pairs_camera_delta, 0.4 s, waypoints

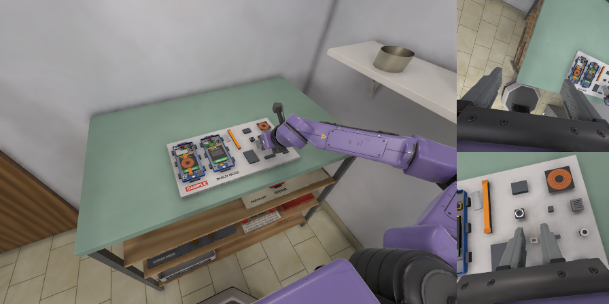R 125 -34 691, -24 9 97, 93 -28 25, 26. L -485 -64 254, 6 39 92, 82 -54 18, 94. Base. Head -22 48. Camera 530, 0 -67 -74

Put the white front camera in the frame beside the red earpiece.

R: position x=+0 y=-2 z=-2 grip=-18 | L: position x=+0 y=+0 z=+0 | base forward=+0 left=+0 turn_left=+0.0 | head pan=+0.1 tilt=+0.0
